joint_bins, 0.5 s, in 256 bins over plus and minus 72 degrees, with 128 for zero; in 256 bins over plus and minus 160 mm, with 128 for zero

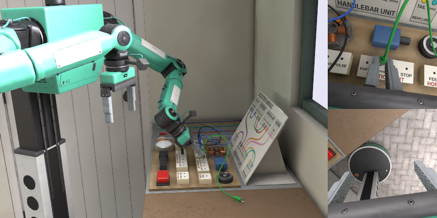R joints 77 57 -73 127 -92 99 -112, 456 -244 375, 0 0 -100, 1 -100 0, 110. L joints 42 44 -91 111 3 -83 109, 508 242 68, 60 29 -75, 43 -90 -1, 11. Torso joints 877. Base. Camera 1026 -1109 671, -43 86 -27, 90 43 -5

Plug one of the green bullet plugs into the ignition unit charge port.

128 128 128 128 128 128 128 255 126 127 128 125 126 130 129 1 128 128 128 128
